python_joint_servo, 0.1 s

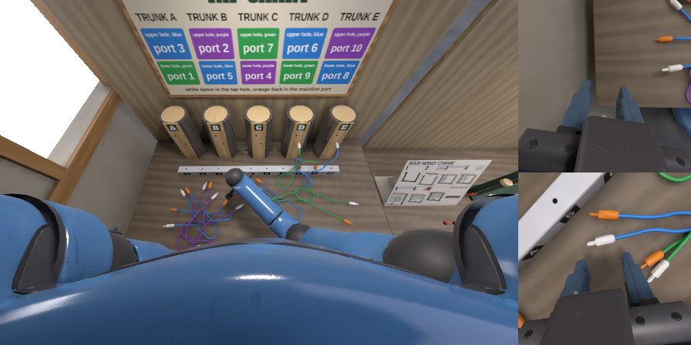R joints -45 13 82 -19 -90 76, 456 53 929, 29 -18 -94, -52 -85 0, 44. L joints 87 -6 130 30 -106 -90, 205 549 1092, 50 22 -84, -19 -92 -35, 35. Torso joints 831. Base. Head 0 62. Camera 95 0 1738, 47 0 -88, 0 -100 0
right.servo_j([-0.781, 0.227, 1.424, -0.338, -1.564, 1.320])
right.gripper.move(0.044)
left.servo_j([1.522, -0.097, 2.269, 0.532, -1.848, -1.578])
left.gripper.move(0.035)
torso.move(0.831)
base.move(0.000, 0.000, 0.000)
head.move(0.000, 1.081)

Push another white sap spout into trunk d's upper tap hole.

right.servo_j([-0.756, 0.208, 1.455, -0.300, -1.541, 1.180])
right.gripper.move(0.041)
left.servo_j([1.521, -0.098, 2.269, 0.532, -1.848, -1.577])
